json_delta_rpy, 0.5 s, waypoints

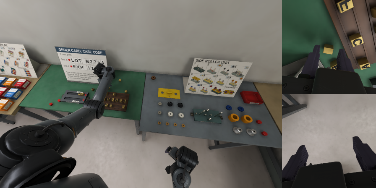R 350 -100 922, 0 0 -100, 0 -100 0, 94. L 418 626 910, 0 0 -100, -100 1 0, 37. Base. Head 42 59. Camera 211 46 1666, 39 35 -85, 67 -74 0

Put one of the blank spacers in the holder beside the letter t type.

{"right": {"position": {"x": -0.1, "y": 0.0, "z": -0.1}}, "left": {"position": {"x": 0.5, "y": 0.7, "z": -25.0}, "rotation": {"roll": 0.1, "pitch": 0.0, "yaw": 1.0}}, "base": {"forward": 0.0, "left": -0.1, "turn_left": 0.0}, "head": {"pan": -0.2, "tilt": 0.0}}
